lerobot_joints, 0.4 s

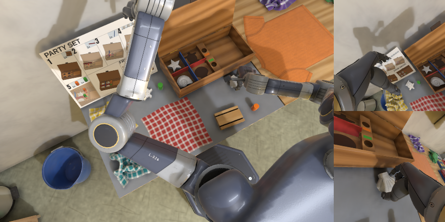R joints 61 43 -105 116 4 -100 87, 412 -201 34, 0 0 -100, 80 -60 0, 39, tips 15 10 125, 15 83 126, 6 45 63, -10 42 56, -22 42 51. L joints 29 104 -57 73 67 -99 39, 590 151 418, 0 0 -100, -100 0 0, 96, tips 15 12 123, 21 -106 124, 4 -106 125, -13 -107 122, -28 -104 102. Torso joints 554. Base. Camera 162 301 946, 29 -14 -95, -47 -88 -1
{"right_j1.pos": 60.8, "right_j2.pos": 42.7, "right_j3.pos": -104.9, "right_j4.pos": 116.2, "right_j5.pos": 4.1, "right_j6.pos": -100.3, "right_j7.pos": 87.5, "right_grip.pos": 40, "right_thumb_x.pos": 15.0, "right_thumb_y.pos": 10.1, "right_thumb_z.pos": 124.6, "right_index_x.pos": 15.0, "right_index_y.pos": 82.8, "right_index_z.pos": 125.6, "right_middle_x.pos": 6.2, "right_middle_y.pos": 45.1, "right_middle_z.pos": 62.6, "right_ring_x.pos": -10.4, "right_ring_y.pos": 42.4, "right_ring_z.pos": 55.6, "right_little_x.pos": -22.1, "right_little_y.pos": 42.2, "right_little_z.pos": 50.6, "left_j1.pos": 28.7, "left_j2.pos": 103.5, "left_j3.pos": -56.5, "left_j4.pos": 72.8, "left_j5.pos": 66.9, "left_j6.pos": -98.5, "left_j7.pos": 38.8, "left_grip.pos": 100, "left_thumb_x.pos": 15.1, "left_thumb_y.pos": 12.0, "left_thumb_z.pos": 123.1, "left_index_x.pos": 21.1, "left_index_y.pos": -105.7, "left_index_z.pos": 124.2, "left_middle_x.pos": 4.0, "left_middle_y.pos": -106.2, "left_middle_z.pos": 125.3, "left_ring_x.pos": -12.5, "left_ring_y.pos": -106.9, "left_ring_z.pos": 121.5, "left_little_x.pos": -28.1, "left_little_y.pos": -104.4, "left_little_z.pos": 102.2, "t1.pos": 553.6, "forward.pos": 0.0, "left.pos": 0.0, "turn_left.pos": 0.0}

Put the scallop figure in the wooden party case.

{"right_j1.pos": 65.1, "right_j2.pos": 48.8, "right_j3.pos": -106.3, "right_j4.pos": 121.9, "right_j5.pos": 10.6, "right_j6.pos": -91.6, "right_j7.pos": 76.2, "right_grip.pos": 24, "right_thumb_x.pos": 15.1, "right_thumb_y.pos": 25.7, "right_thumb_z.pos": 123.4, "right_index_x.pos": 16.1, "right_index_y.pos": 67.9, "right_index_z.pos": 124.5, "right_middle_x.pos": 6.2, "right_middle_y.pos": 45.2, "right_middle_z.pos": 62.5, "right_ring_x.pos": -10.6, "right_ring_y.pos": 42.6, "right_ring_z.pos": 55.5, "right_little_x.pos": -21.7, "right_little_y.pos": 42.2, "right_little_z.pos": 50.5, "left_j1.pos": 28.7, "left_j2.pos": 103.5, "left_j3.pos": -56.5, "left_j4.pos": 72.8, "left_j5.pos": 66.9, "left_j6.pos": -98.5, "left_j7.pos": 38.8, "left_grip.pos": 100, "left_thumb_x.pos": 15.1, "left_thumb_y.pos": 12.0, "left_thumb_z.pos": 123.1, "left_index_x.pos": 21.1, "left_index_y.pos": -105.6, "left_index_z.pos": 124.2, "left_middle_x.pos": 4.0, "left_middle_y.pos": -106.2, "left_middle_z.pos": 125.3, "left_ring_x.pos": -12.5, "left_ring_y.pos": -106.9, "left_ring_z.pos": 121.5, "left_little_x.pos": -28.1, "left_little_y.pos": -104.4, "left_little_z.pos": 102.2, "t1.pos": 553.7, "forward.pos": 0.0, "left.pos": 0.0, "turn_left.pos": 0.0}
